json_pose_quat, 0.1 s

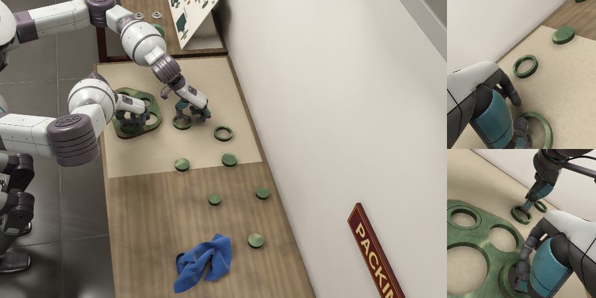R 632 -104 27, 9 -2 -100, 99 -12 9, 0, tips 25 44 133, 28 67 136, 9 56 78. L 849 -97 19, -5 0 -100, -97 23 5, 13, tips 24 -35 133, 26 -82 135, 9 -54 93. Base. Camera 490 -1455 1456, 23 62 -75, 97 -24 10
{"right": {"position": [0.632, -0.104, 0.027], "rotation": [0.039, 0.749, 0.661, 0.027], "gripper": 0.000, "thumb": [0.025, 0.044, 0.133], "index": [0.028, 0.067, 0.136], "middle": [0.009, 0.056, 0.078]}, "left": {"position": [0.849, -0.097, 0.019], "rotation": [0.018, 0.622, -0.783, -0.017], "gripper": 0.013, "thumb": [0.024, -0.035, 0.133], "index": [0.026, -0.082, 0.135], "middle": [0.009, -0.054, 0.093]}, "base": [0.000, 0.000, 0.000]}

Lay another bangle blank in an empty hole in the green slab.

{"right": {"position": [0.632, -0.104, 0.021], "rotation": [0.040, 0.749, 0.661, 0.028], "thumb": [0.026, 0.059, 0.126], "index": [0.031, 0.051, 0.125]}, "left": {"thumb": [0.024, -0.034, 0.133], "index": [0.025, -0.082, 0.135], "middle": [0.009, -0.054, 0.092]}}
